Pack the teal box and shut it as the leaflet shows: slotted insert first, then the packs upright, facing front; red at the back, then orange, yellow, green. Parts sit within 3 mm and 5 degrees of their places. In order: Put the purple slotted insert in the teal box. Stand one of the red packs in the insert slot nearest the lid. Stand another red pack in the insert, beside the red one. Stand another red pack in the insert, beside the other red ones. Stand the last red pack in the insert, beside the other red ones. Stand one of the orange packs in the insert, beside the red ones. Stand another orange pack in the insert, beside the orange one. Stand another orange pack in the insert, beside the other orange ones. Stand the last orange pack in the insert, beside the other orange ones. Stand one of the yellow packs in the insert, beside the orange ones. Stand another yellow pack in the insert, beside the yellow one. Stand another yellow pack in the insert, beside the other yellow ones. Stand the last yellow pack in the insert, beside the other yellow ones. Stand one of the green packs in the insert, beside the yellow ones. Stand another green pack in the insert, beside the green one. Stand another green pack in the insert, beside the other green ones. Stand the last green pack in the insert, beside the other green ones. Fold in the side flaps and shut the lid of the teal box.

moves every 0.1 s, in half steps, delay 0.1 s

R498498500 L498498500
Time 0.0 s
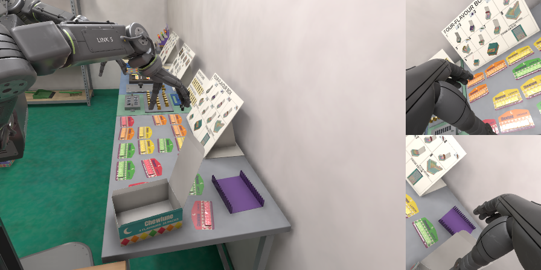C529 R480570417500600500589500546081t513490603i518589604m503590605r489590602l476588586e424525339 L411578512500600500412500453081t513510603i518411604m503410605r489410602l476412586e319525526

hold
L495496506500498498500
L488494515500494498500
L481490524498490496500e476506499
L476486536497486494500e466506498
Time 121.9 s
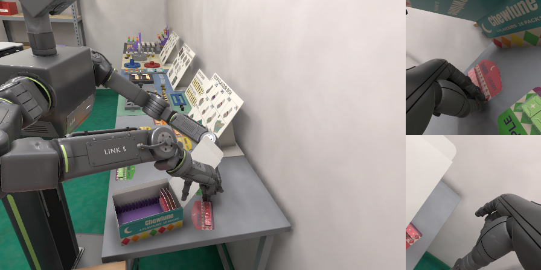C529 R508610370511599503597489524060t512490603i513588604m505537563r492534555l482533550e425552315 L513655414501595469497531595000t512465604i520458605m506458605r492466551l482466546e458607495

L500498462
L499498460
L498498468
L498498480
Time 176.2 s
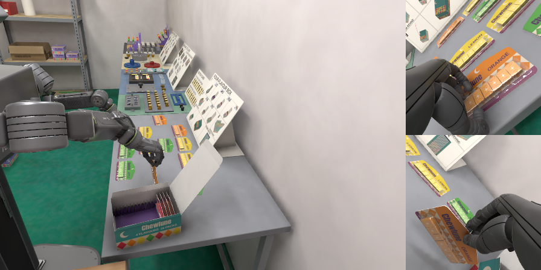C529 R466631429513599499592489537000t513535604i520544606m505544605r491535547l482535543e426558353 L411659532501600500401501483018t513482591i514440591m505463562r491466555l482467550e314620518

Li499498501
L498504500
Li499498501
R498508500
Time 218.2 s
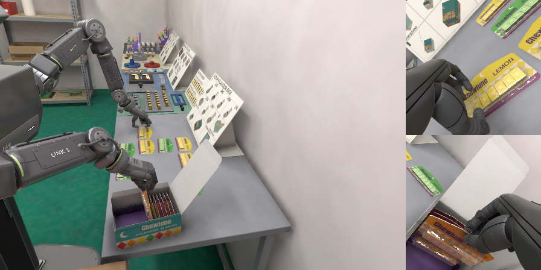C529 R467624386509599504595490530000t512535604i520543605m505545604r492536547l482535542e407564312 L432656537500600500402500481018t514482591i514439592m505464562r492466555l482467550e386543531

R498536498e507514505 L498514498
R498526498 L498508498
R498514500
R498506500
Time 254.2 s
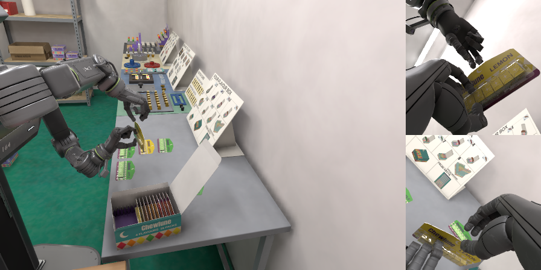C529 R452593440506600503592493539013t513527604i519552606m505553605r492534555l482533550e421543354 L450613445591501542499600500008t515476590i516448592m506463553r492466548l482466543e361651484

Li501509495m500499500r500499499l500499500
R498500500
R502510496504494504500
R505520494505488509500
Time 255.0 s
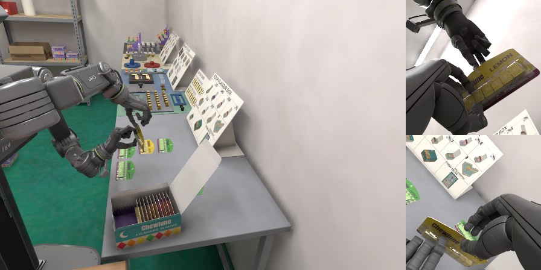C529 R453599439501600506589496545013t513527604i519552606m505553605r492534555l482533550e423548351 L450613445591500542500600500008t515476591i516448592m506462553r492465547l482465543e361651484

R496510500t500505500i500494500m500495500
R498506500t500505500i500494500m500495500
R498504500t500505500i500493499m500495500 L498500500
Rt500505500m500495500
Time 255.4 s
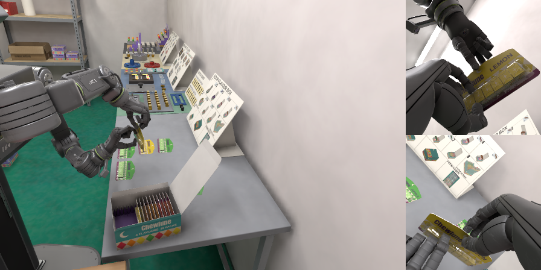C529 R453600439501600506589496545003t513531605i520546606m505548605r492534555l482533550e423549351 L450613445591500542500600500008t515476591i516448592m506462553r492465547l482465543e361651484

Rt500505500m500495500
Rt500504499m500499499 Lt501495498i500507496r500499500
R496498498t501509496i499495498m499497497r500500498l500500498 L498498496t500498500i500503499r500499500
R497498494t502514494i498492497m499495496l501500498 L497498494t500501500i500499500r500501500
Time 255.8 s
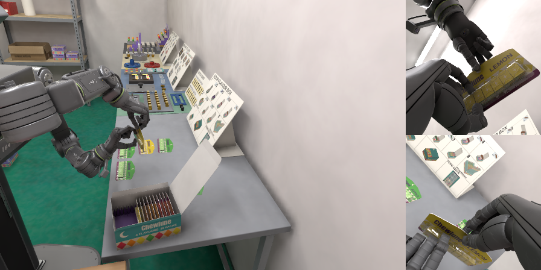C529 R453600439501600506589496545000t513534605i520544606m505545605r492534555l482533550e423549351 L450613445591500542500600500009t514476591i515448592m506462553r492464547l482465543e361651484

Rr500500497 L491498491t500501500r500501500
Rt501514494i498491496m500494497l501500498 L481498490t500502500i501498500
Rr500500498 L461500486t500503500i500498500e460506479
R500500498i498492497r500500498l500500498 L447502488t499506500i499493499m500500501r500500501l500501501e444506480
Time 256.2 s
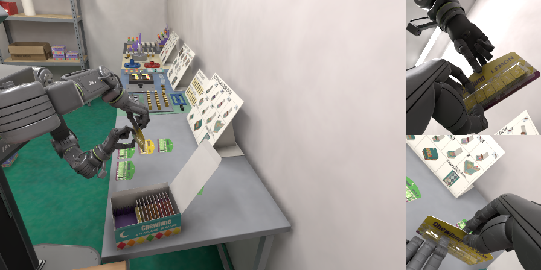C529 R453600439501600506589496545000t512534604i521542605m505544605r492534552l483533547e423549350 L447613443591500542500600500012t514478591i516445592m506462553r492465547l482465543e359652483

R508502485 L448508516500498502500t500504499m500501505r500502502l500501503
R518508466500498500500t502514494r500500498l500500498 L464514554500498504500t500502500m500500505r500501505
R524518432500490498500e488518432 L493516596496496514500i499499500m500500505r500501503l501502503
R523526400498480498500i497493497r500500498l500501498e475526399 L519514619493494525500m500500504r500500502l501501504
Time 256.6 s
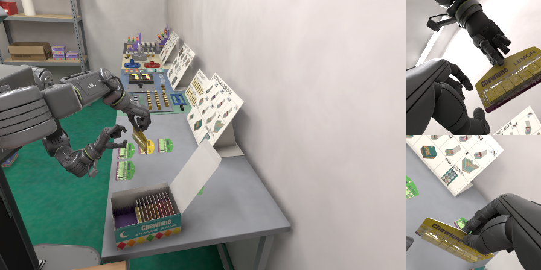C529 R455601435501600506589496545000t513534604i521542605m506544605r492534550l482533545e423550348 L440615448591502542498600500019t514482591i515439591m506462557r492466551l482466546e351651485

R513530371498476496500e458532372 L536508629488496535500m500501504r499499503
R500532357499480494500e443538365 L544504628485502541500
R491532352499496494500r500501499l500501499e430536371 L547500622485514543500r500500503l500500501
R488532356499514494500e424534387 L549498618485528541500
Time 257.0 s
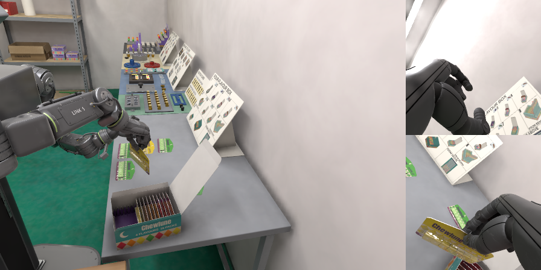C529 R457607412504600506582493556000t513534604i520542605m506544605r492534548l482534544e416555327 L447618472588525541476597492019t514482591i514439591m506463562r491466554l482467549e345647497

R491532364499530494500e426530407 L547498614486540537500
R498530377498536496500e434526428 L548496610486546535500
R510528411498530498500r499501499l500501500 L547496604488546531500
R520522446498520500500 L547494596491544527500
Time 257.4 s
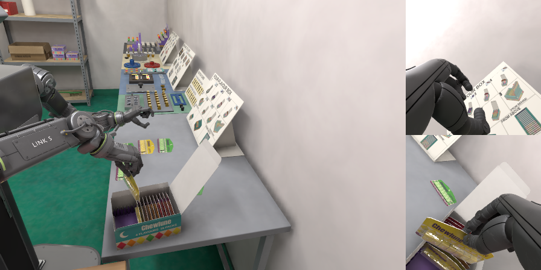C529 R457613388509600505590490542000t513534604i520542605m506544605r492534548l482535543e403561308 L456619491587547516453588494019t514482591i514439591m506463562r492466555l482467550e344632522

R519514476 L542494577494532519500
L530492558497518512500
L515494532
R498498498500502498500 L504496515500502502500
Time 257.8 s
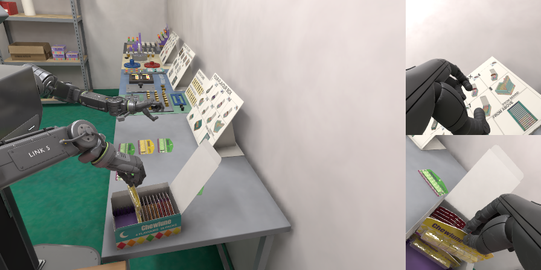C529 R460615383508600503593491536000t513534604i520542605m506544605r491535547l482535543e401563306 L463619504582557498443582501019t514482591i514439591m506463562r492466555l482467550e345612537

hold
L498498500
R498500500500500500500
hold
R498508500502508502500
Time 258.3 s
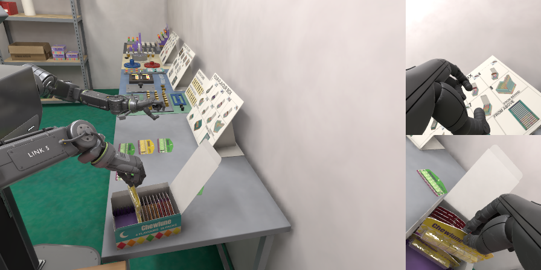C529 R460615383509600504593490536000t513534604i520542605m506544605r491535547l482535543e401563306 L463618505582558498442582501019t514482591i514439591m506463562r492466555l482467550e346611537

R498518498502516502500
R498522498504518502500t503514495i497492497m499494498r500501500
R498522498502516500500
R498530498502510500500
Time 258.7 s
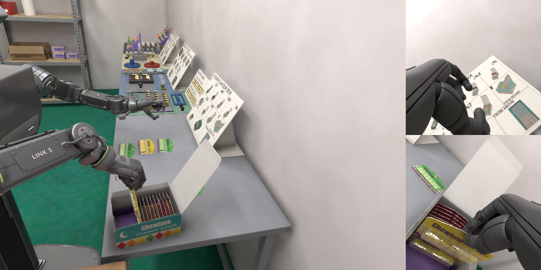C529 R460618383508600504596491528000t513534604i519543606m505544605r491536547l482535543e402565306 L463618505582558498442582501019t514482591i514439591m506463562r492466555l482467550e346611537

R498540498
R498544498
R498542500
R498536500
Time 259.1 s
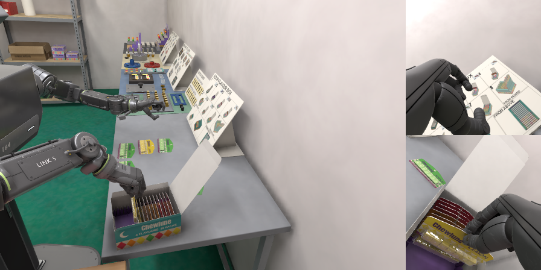C529 R460625383508600504597491524000t513534604i519543606m505544605r491536547l482535543e403568307 L463618505582558498442582501019t514482591i514439591m506463562r492466555l482467550e346611537

R496526500
R496516500
hold
hold
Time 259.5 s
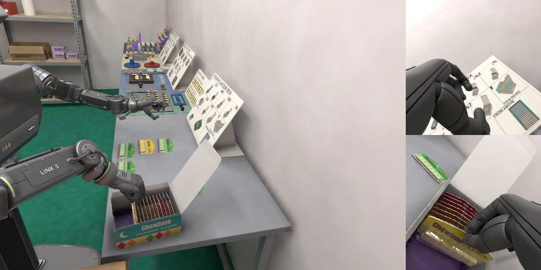C529 R460630383508600504597491525000t513534604i519543606m505544605r491536547l482535543e404571307 L463618505582558498442582501019t514482591i514439591m506463562r492466555l482467550e346611537

hold
R498500498500494498500
R498500498500490496500
R498504498
R498508500e502498502
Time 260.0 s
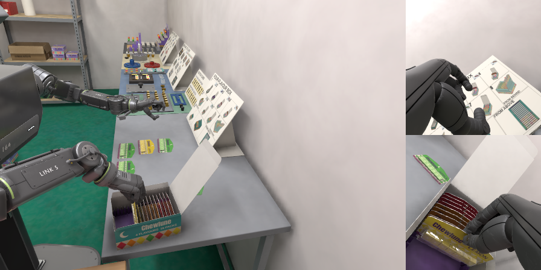C529 R460630383509599505595490528000t513534604i519543606m505544605r491536547l482535543e403572306 L463618505582558498442582501019t514482591i514439591m506463562r492466555l482467550e346611537

R498516500500498500500
R498520500
R498526500
R498526500
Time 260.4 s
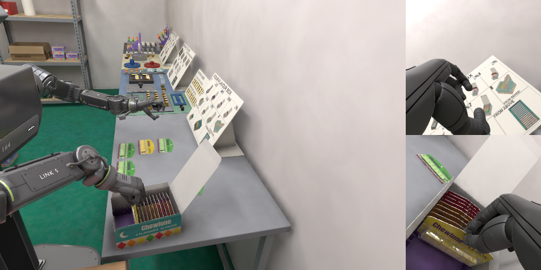C529 R460633383509599505595490529000t513534604i519543606m505544605r491536547l482535543e403572307 L463618505582558498442582501019t514482591i514439591m506463562r492466555l482467550e346611537

hold
R498508500
hold
hold
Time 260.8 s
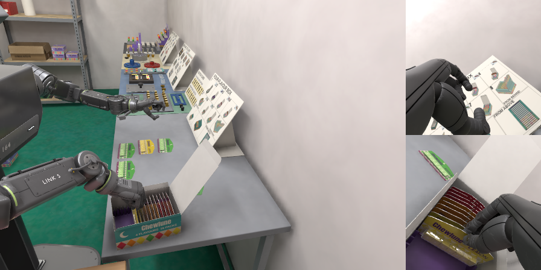C529 R460636383509599505595490529000t513534604i519543606m505544605r491536547l482535543e404574307 L463618505582558498442582501019t514482591i514439591m506463562r492466555l482467550e346611537

hold
Rt501511496i499494497m500496498
R498500498t500504499i500498499m500499499
R498502498t500499500i500501500m500501500
Rt500499500i500501500m500501500
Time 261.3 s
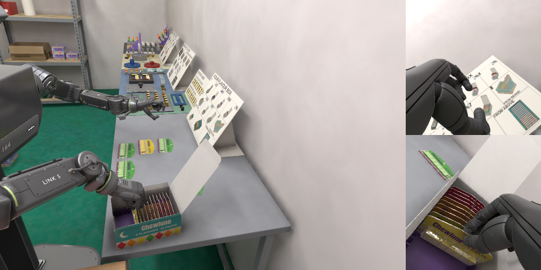C529 R460637383509599505595490529000t512533605i519543606m505545605r491536547l482535543e404574307 L463618505582558498442582501019t514482591i514439591m506463562r492466555l482467550e346611537

R498492500t500498500i500502500m500502500
R498482500t500498500i500502500m500502500
R498474500t501495500i499507500m500505500r500499501l500499501
R498468500t501494500i500509500m500507500r500500503l500500502
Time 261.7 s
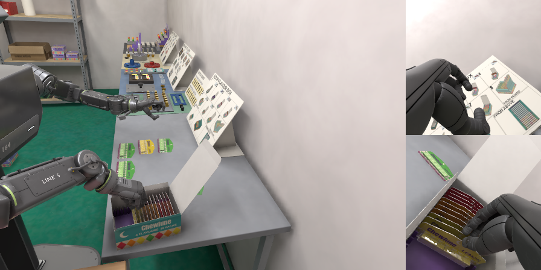C529 R460635383509599505595490529003t512531605i519546606m505547605r491536547l482535543e404574307 L463618505582558498442582501019t514482591i514439591m506463562r492466555l482467550e346611537

R498452500r500499503l500499503
R498440498t500497500r500499506l501498505
R498444498i501501500e494470499
R498456498r500499504l500500502e496470502
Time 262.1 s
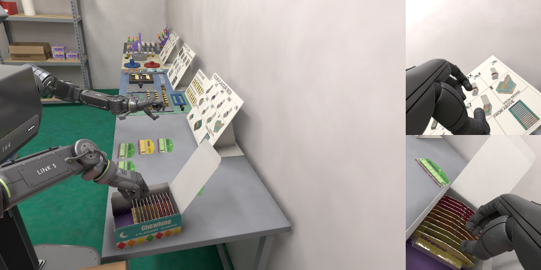C529 R460627383509599505595489529015t513526605i519554606m505553605r492534552l482533547e403570306 L463618505582558498442582501019t514482591i514439591m506463562r492466555l482467550e346611537

R498474500r500500502l500500501e498484500
Rr500500501l500500501e498494498
hold
hold
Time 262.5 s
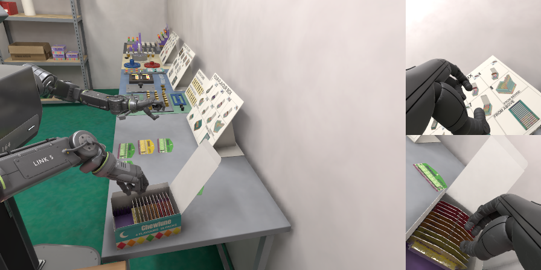C529 R460622383509599505595490529016t513525605i520554606m505554605r492534555l482533549e402567306 L463618505582558498442582501019t514482591i514439591m506463562r492466555l482467550e346611537

hold
R498498500
R498488500e502490500 L498488500e502488500
R498472500e502472500 L498472500e502472500
R498454498e500456500 L498454500e502456500
R498444498e500448500 L496444498e502446502
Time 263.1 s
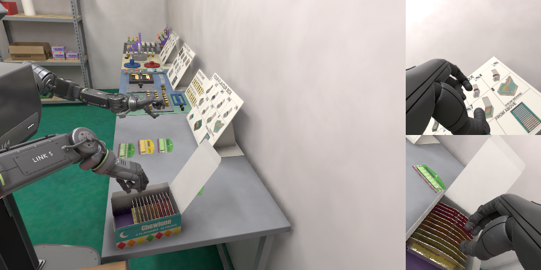C529 R460618383509599505595490529016t513525605i520554606m505554605r492534555l482533549e402563306 L463614505582558498442582501019t514482591i514439591m506463562r492466555l482467550e346607538

R498442498e500446500 L496442498e502444502
R498450500e502448502 L498450500e502450500
R498466500e502462502 L498464500e500466498
Le500484498
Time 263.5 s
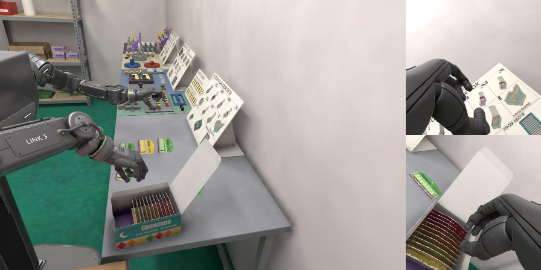C529 R460610383509599505595490529016t513525605i520554606m505554605r492534555l482533549e402555306 L463606505582558498442582501019t514482591i514439591m506463562r492466555l482467550e346599538

hold
hold
hold
B495493505
B487481513
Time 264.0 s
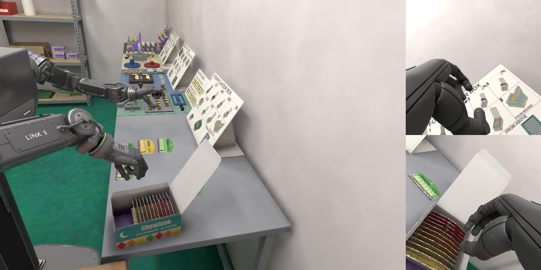C529 R460609383509599505595490529016t513525605i520554606m505554605r492534555l482533549e402553306 L463605505582558498442582501019t514482591i514439591m506463562r492466555l482467550e344597537

B479470521
B477466523
B480471519
B488483511
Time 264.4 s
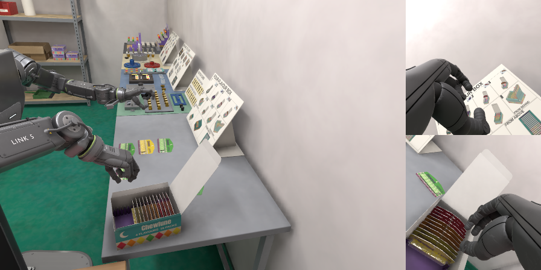C529 R453608379509599506593489534016t513525605i520554606m505554605r492534555l482533549e400553298 L450604500582558502442582498019t514482591i514439591m506463562r492466555l482467550e331597527

hold
hold
hold
hold
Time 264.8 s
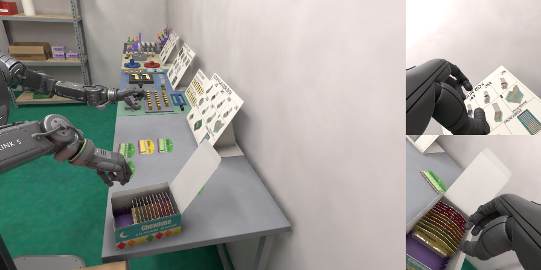C529 R452609378509599505593490536016t513525605i520554606m505554605r492534555l482533549e400553296 L446605499581558504442581496019t514482591i514439591m506463562r492466555l482467550e326597523

hold
hold
hold
hold
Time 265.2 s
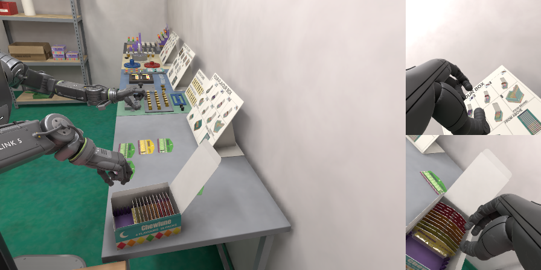C529 R451608377509599506593489536016t513525605i520554606m505554605r492534555l482533549e399553296 L445604498582558504442582497019t514482591i514439591m506463562r492466555l482467550e326597523

R498494518t500502500i500499500m500499500 L496516504
R496488536t500501500i500498500 L489532505500498502500
R494478570t500501500m500499500 L487550507496486516500
R495472598500498500500 L489560509492474531500
